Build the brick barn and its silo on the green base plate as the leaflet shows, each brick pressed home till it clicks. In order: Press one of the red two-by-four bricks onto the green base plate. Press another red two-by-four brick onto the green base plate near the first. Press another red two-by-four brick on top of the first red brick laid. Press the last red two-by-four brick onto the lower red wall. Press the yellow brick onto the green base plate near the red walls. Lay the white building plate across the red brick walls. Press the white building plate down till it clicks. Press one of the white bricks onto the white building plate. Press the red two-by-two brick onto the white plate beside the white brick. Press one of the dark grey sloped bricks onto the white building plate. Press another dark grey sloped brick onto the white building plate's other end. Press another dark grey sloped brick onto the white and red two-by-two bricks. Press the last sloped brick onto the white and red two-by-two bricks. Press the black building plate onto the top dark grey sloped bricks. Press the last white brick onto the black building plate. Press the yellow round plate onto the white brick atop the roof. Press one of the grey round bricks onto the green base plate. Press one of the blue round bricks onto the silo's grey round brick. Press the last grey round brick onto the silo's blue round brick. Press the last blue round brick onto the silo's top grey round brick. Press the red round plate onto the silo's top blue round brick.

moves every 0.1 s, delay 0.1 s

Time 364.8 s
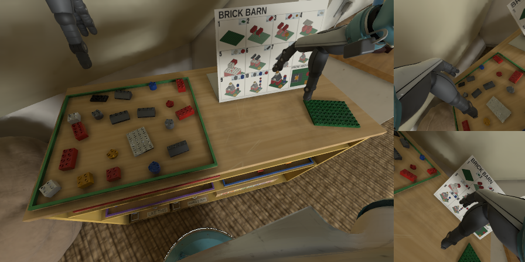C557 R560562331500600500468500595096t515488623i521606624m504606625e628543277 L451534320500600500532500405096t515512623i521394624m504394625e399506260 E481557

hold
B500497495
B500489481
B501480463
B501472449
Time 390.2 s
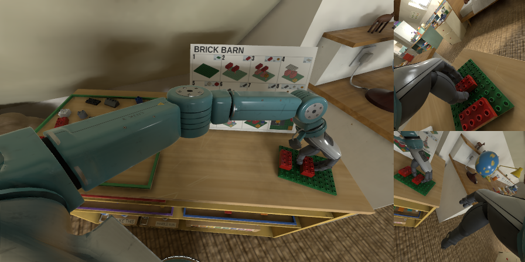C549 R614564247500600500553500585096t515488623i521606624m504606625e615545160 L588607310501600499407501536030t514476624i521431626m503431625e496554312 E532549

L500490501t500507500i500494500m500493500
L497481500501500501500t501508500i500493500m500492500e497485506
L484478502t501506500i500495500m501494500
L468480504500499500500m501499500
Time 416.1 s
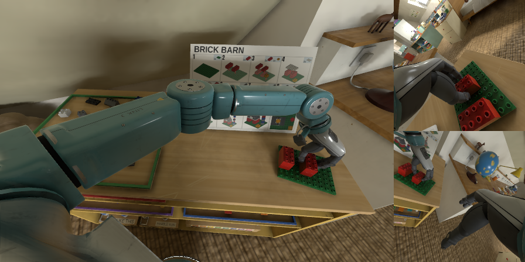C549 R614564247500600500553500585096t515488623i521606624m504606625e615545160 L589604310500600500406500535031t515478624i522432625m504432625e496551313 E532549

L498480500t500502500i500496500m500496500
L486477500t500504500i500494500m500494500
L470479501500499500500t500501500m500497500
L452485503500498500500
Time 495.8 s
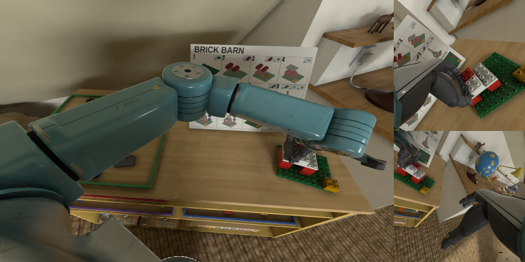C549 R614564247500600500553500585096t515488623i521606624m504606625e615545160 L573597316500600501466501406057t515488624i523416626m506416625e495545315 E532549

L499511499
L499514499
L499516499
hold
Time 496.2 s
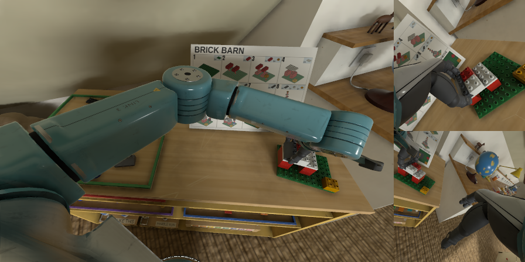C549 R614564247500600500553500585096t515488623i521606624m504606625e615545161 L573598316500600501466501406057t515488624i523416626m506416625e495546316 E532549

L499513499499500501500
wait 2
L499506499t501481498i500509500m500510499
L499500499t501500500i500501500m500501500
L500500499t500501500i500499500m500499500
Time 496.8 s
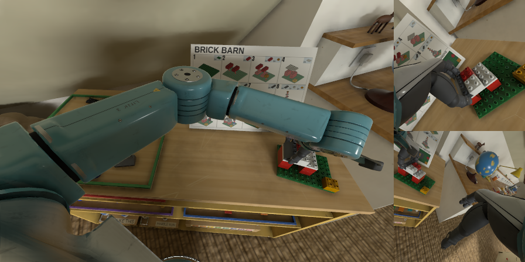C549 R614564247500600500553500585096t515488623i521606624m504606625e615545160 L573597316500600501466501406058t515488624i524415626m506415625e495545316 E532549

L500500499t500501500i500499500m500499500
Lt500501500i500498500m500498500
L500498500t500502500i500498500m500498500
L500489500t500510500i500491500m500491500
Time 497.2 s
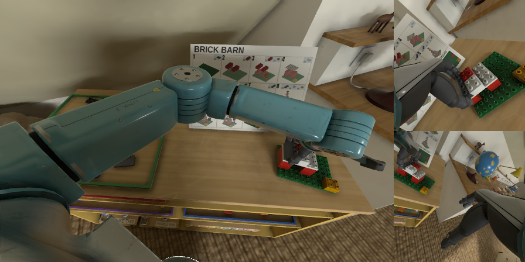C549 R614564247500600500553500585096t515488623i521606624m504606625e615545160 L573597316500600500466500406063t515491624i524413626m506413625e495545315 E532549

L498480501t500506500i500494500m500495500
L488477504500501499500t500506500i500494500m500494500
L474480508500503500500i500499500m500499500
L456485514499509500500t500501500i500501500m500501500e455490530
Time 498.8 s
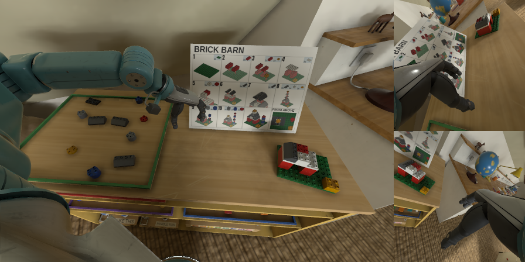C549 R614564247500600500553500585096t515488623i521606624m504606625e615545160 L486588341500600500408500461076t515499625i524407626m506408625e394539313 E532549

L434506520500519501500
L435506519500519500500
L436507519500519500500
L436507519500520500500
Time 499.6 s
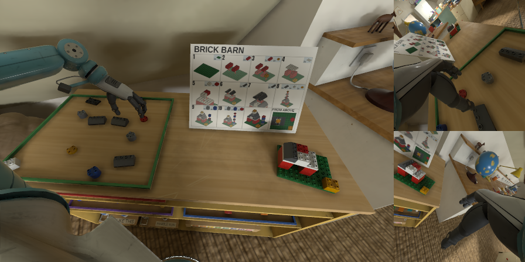C549 R614564247500600500553500585096t515488623i521606624m504606625e615545160 L432595357501600500401501512076t515499625i524407626m506408625e382537299 E532549

L465512510500508501500
L477513506500504501500
L487511504
L495507502
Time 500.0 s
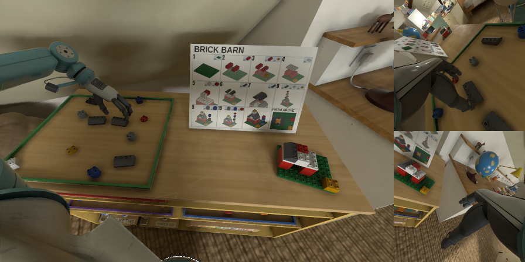C549 R614564247500600500553500585096t515488623i521606624m504606625e615545160 L421600360501600500402501520076t515499625i524407626m506408625e383538301 E532549

hold
hold
L500500500
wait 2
L500505500
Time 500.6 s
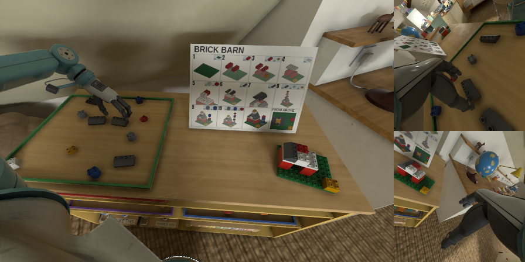C549 R614564247500600500553500585096t515488623i521606624m504606625e615545160 L420600360500600500402500520076t515499625i524407626m506408625e384538302 E532549

L500510499500501500500
L501514499
L501515499
L500513500
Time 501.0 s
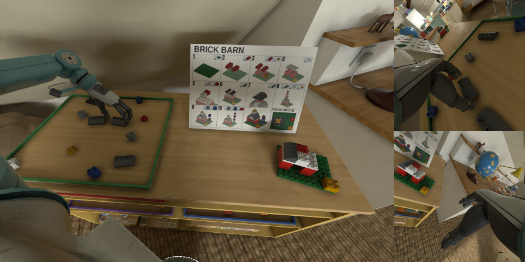C549 R614564247500600500553500585096t515488623i521606624m504606625e615545160 L421605360500600500402500521076t515499625i524407626m506408625e384539302 E532549

L500510500t500498500i500501500m500503500
L500507500t500496500i500503500m500505500
L500504500t500496500i500504500m500505500
Lt500496500m500505500
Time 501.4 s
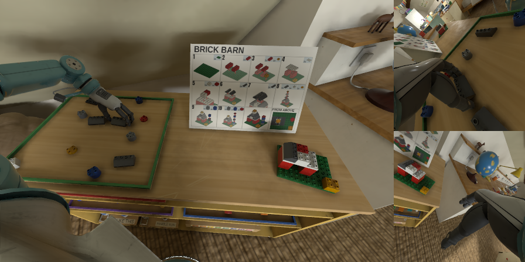C549 R614564247500600500553500585096t515488623i521606624m504606625e615545160 L421608360500600500402500521070t515496625i524410626m506411625e385540303 E532549

Lt500496500i500504500m500505500
Lt500496500m500505500
Lt500496500i500504500m500505500
Lt500496500i500504500m500505500
Lt500501500i500504500m500501500
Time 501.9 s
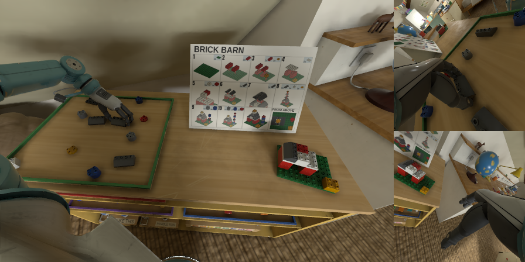C549 R614564247500600500553500585096t515488623i521606624m504606625e615545160 L421609360500600500402500521062t515492625i524414626m506415625e385540303 E532549

Li500504500
Lt500493500i500502500m500504500
L500499500t501477498i499507499m500510498
L500491500t502465494i499514499m500516497
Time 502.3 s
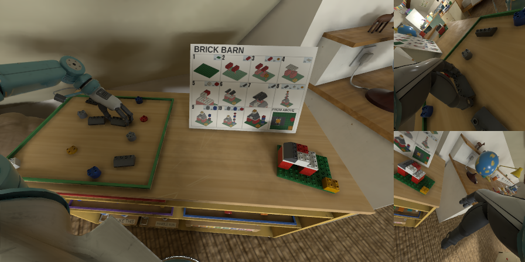C549 R614564247500600500553500585096t515488623i521606624m504606625e615545160 L420608360500600500402500521059t515491625i524417626m506417625e385539303 E532549

L502482499t503464492i499517498m499517496
L514478495500498500500t503463491i499519497m499520495
L529479492500496500500
L545482488500492500500
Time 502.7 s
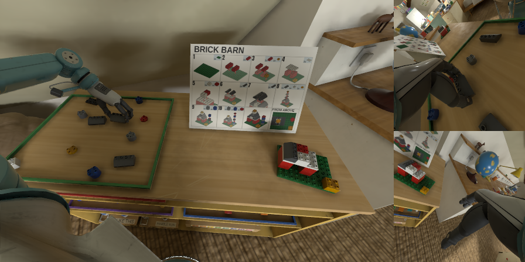C549 R614564247500600500553500585096t515488623i521606624m504606625e615545160 L427600358500600500402500518057t515489624i524417625m506417625e383538301 E532549

L555485484500487500500
L561488481500484500500
L562490481500483499500
L563491481500483499500
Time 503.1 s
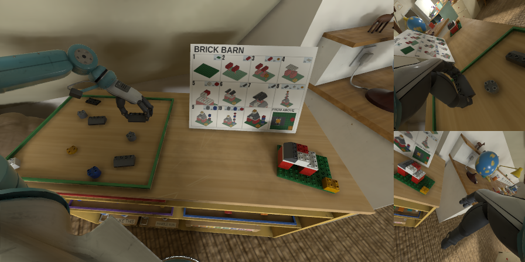C549 R614564247500600500553500585096t515488623i521606624m504606625e615545160 L451595351499600500400499497057t515489624i524417625m506417625e382537300 E532549

L563492481500483499500
L564493481500483499500
L563493481500483499500
L563494481499483499500e532508534
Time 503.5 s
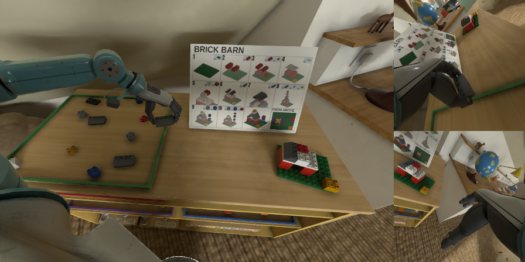C549 R614564247500600500553500585096t515488623i521606624m504606625e615545160 L478592343499600500404499473057t515489624i524417625m506417625e389540309 E532549

L563494481499483499500
L563494482500483499500
L562495481500483499500
L563494481500482499500
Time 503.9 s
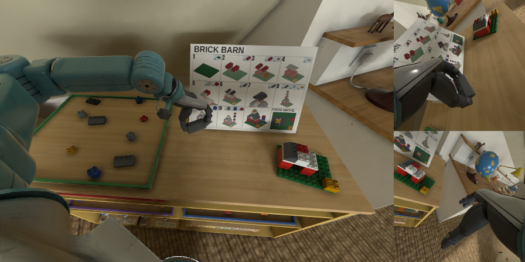C549 R614564247500600500553500585096t515488623i521606624m504606625e615545160 L505589335500600500413500450057t515489624i524417625m506417625e411544325 E532549

L563494482500482500500e577504527
L563495482500483500500e581501518
L563496481501483499500e582500509
L563497480500483499500
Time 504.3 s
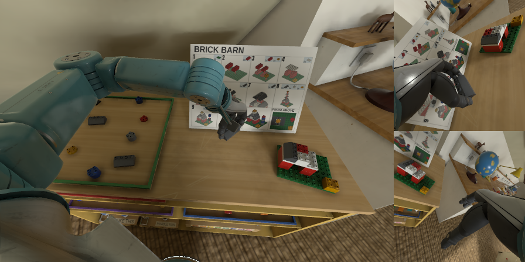C549 R614564247500600500553500585096t515488623i521606624m504606625e615545160 L532587327500600500429500430057t515489624i524417625m506417625e445545334 E532549

L563497480500484500500
L563497480500484500500
L563498480501484499500e574495472
L563499480501484499500e570494465
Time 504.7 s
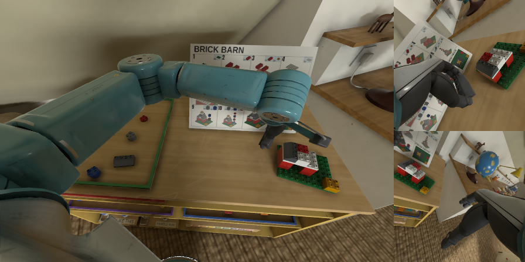C549 R614564247500600500553500585096t515488623i521606624m504606625e615545160 L559586319500600500448500414057t515489624i524417625m506417625e478544326 E532549

L561501481500485500500e565490458
L554504483500488500500e554488457
L546506486500492499500e542492459
L533512491500496499500
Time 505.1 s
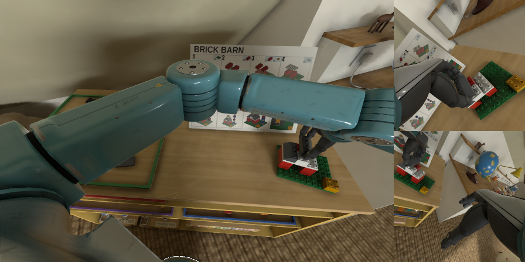C549 R614564247500600500553500585096t515488623i521606624m504606625e615545160 L582587312499600500465499406057t515489624i524417625m506417625e503540308 E532549

L521518495500498499500t501464492
L510519498
L503515499
L500509500
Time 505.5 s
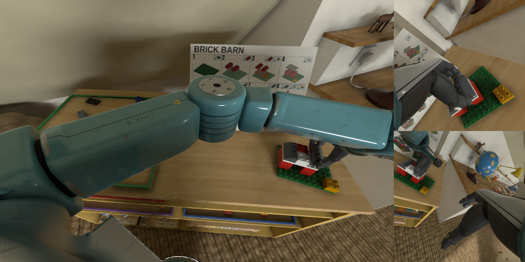C549 R614564247500600500553500585096t515488623i521606624m504606625e615545160 L588594310500600500467500406057t514489624i524417625m506417625e507544302 E532549

hold
hold
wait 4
L499502502t503464492
L498503503501500500500
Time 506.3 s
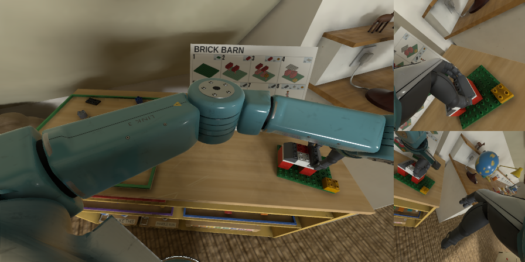C549 R614564247500600500553500585096t515488623i521606624m504606625e615545160 L588595310500600500467500406057t514489624i524417625m506417625e507545302 E532549

L498504502
L499503501
L499502501500499500500
hold
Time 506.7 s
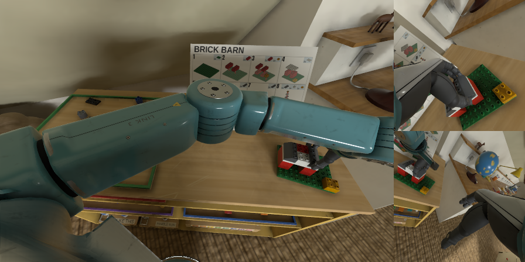C549 R614564247500600500553500585096t515488623i521606624m504606625e615545160 L587596311500600501467501406057t514489624i524417625m506417625e506545303 E532549

L501501501500500500500
L502502500500502501500
L501504499
L499507499500500500500
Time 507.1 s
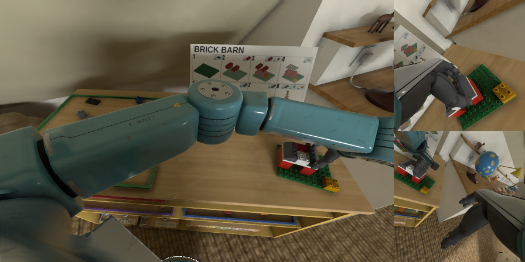C549 R614564247500600500553500585096t515488623i521606624m504606625e615545160 L587597312499600501466501406057t515489624i524417625m506417625e507545302 E532549

L499509499
L499511499
L499514499
L498516499
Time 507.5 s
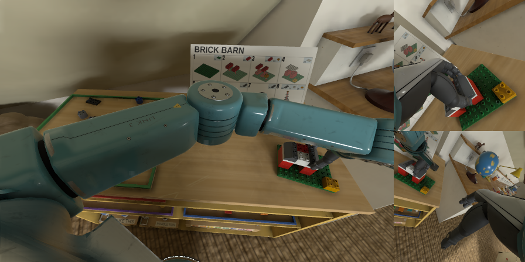C549 R614564247500600500553500585096t515488623i521606624m504606625e615545161 L587597312500600501466501406057t515489624i524417625m506417625e507546302 E532549

hold
hold
L499506499t502472495i499514499m500515497
L500501499t501490500i500505500m500505500
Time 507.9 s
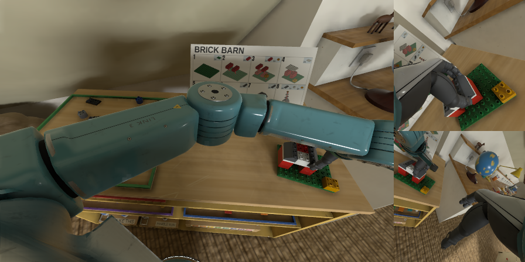C549 R614564247500600500553500585096t515488623i521606624m504606625e615545161 L587598312500600501466501406057t515489624i524417625m506417625e507546303 E532549

L500500499t500501500i500499500m499500500
Lt500501500i500499500m500499500
Lt500501500i500498500m500498500
L500499500t500501500i500498500m500498500
L500490500t500506500i500495500m500495500
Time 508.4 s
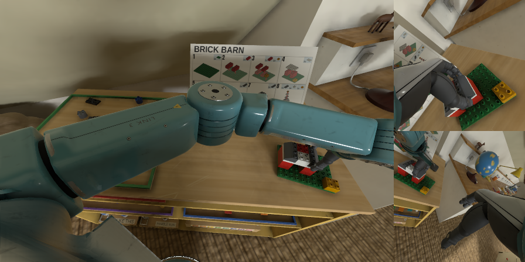C549 R614564247500600500553500585096t515488623i521606624m504606625e615545160 L587597311499600501466500406062t515492624i524415625m506415625e507546302 E532549

L498481501499500499500t500505500m500495500
L489477504t500507500i500493500m500493500e491486514
L477479509500499500500t500504500i500497500m500496500e482487523
L461485515t500502500m500498500e470492534
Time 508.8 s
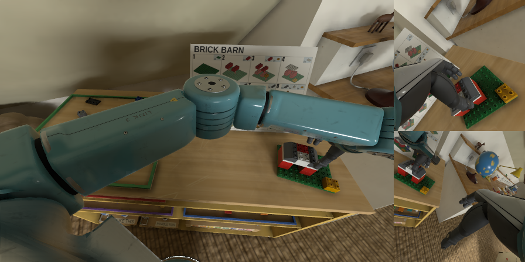C549 R614564247500600500553500585096t515488623i521606624m504606625e615545160 L584590312501600500467500406075t515498624i524408625m506408625e502541308 E532549

L448491520500498500500e458497541
L441495524e450500540
L439497525499498501500e447501535
L439499524499498501500e444501530
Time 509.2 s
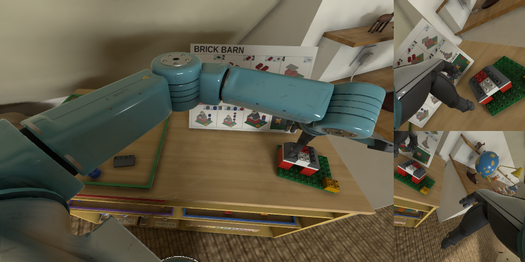C549 R614564247500600500553500585096t515488623i521606624m504606625e615545160 L562586321501600501469501405076t515499624i524408625m506407625e482541324 E532549

L439501524499498501500e442501524
L438501524500498501500e440501519
L438502524500497501500e438501514
L438503523499495501500e438501508
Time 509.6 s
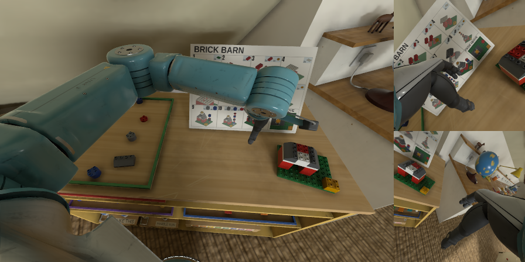C549 R614564247500600500553500585096t515488623i521606624m504606625e615545160 L536586331501600501472501404076t515499624i524408625m506407625e456541333 E532549

L438502522499494501500e438501502
L437502521500492501500e439500497
L438503520500490501500e441500492
L438504519500487501500e444499487
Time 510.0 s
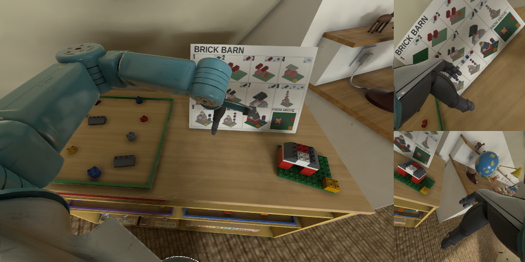C549 R614564247500600500553500585096t515488623i521606624m504606625e615545160 L509587340501600500481500402076t515499624i524408625m506407625e429541332 E532549

L437503518500484500500e447499482
L437504516500480500500e451498480
L437504515500477501500
L436504514499474501500
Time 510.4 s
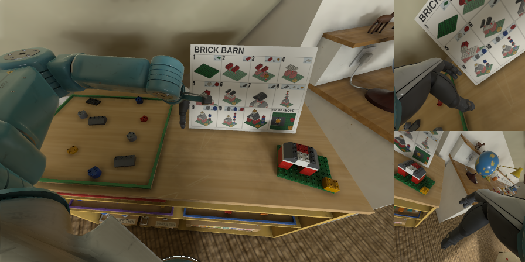C549 R614564247500600500553500585096t515488623i521606624m504606625e615545160 L482589348501600500507500400076t515499624i524408625m506407625e408541324 E532549

L436504514500471501500
L437504513500469501500
L439505511500467501500
L441505510500466500500
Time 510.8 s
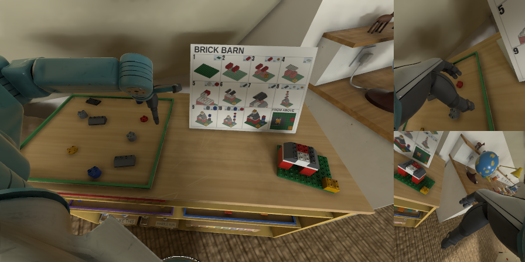C549 R614564247500600500553500585096t515488623i521606624m504606625e615545160 L455590353500600500549500413076t515499624i524408625m506407625e394540314 E532549

L443505509500466500500
L446505508500467501500
L448506507500467501500
L449506507500466501500
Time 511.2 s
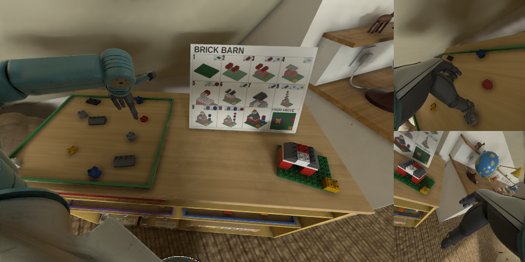C549 R614564247500600500553500585096t515488623i521606624m504606625e615545160 L431593357500600500585500447076t515499624i524408625m506407625e388539307 E532549

L450506507500467501500
L453507506500469501500
L457508506500473500500
L462509506500480500500
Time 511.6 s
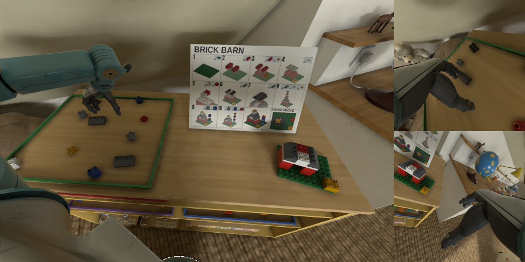C549 R614564247500600500553500585096t515488623i521606624m504606625e615545160 L410595359500600500600500492076t515499624i524408625m506407625e386539305 E532549

L467510505501487501500
L477510504501494501500
L487509503500498500500
L494505501
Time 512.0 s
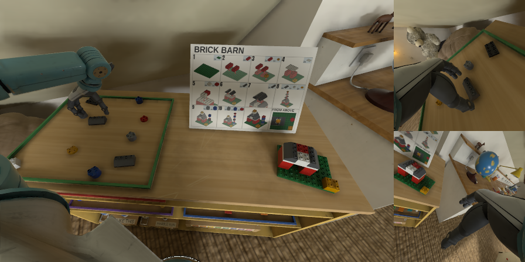C549 R614564247500600500553500585096t515488623i521606624m504606625e615545160 L397600361500600500600500509076t515499624i524408625m506407625e385538303 E532549

hold
L500500500
hold
hold
L500505500
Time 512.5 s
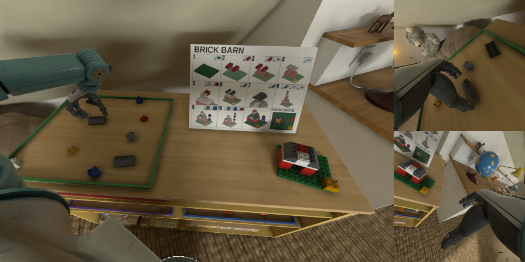C549 R614564247500600500553500585096t515488623i521606624m504606625e615545160 L397600361500600500600500509076t515499624i524408625m506407625e385538303 E532549

L500511499
L500514499
L501514500
L501513500
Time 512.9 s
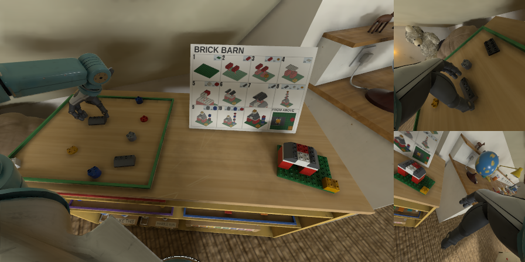C549 R614564247500600500553500585096t515488623i521606624m504606625e615545160 L397605361500600500600500509076t515499624i524408625m506407625e385539304 E532549

L500510500t501497500i500504500m500503500
L500506500t501495500i500506500m500505500
L500504500i500506500m500505500
Lt500495500i500506500m500505500
